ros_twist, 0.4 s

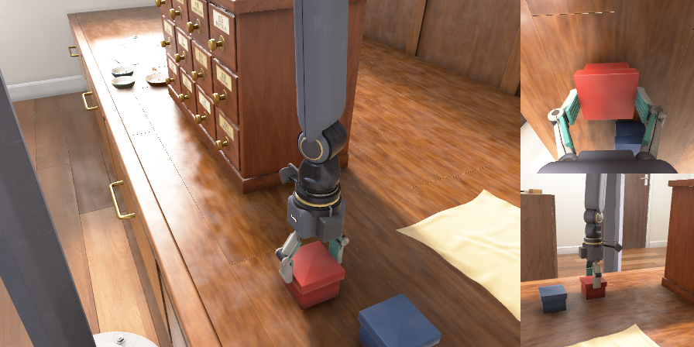R 449 117 52, 0 0 -100, 71 71 0, 77. Camera 539 -368 544, -29 79 -54, 94 34 0

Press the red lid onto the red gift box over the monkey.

twist: {linear: {x: 0.000, y: 0.000, z: 0.000}, angular: {x: 0.00, y: 0.00, z: 0.00}}
gripper: {position: 0.096}
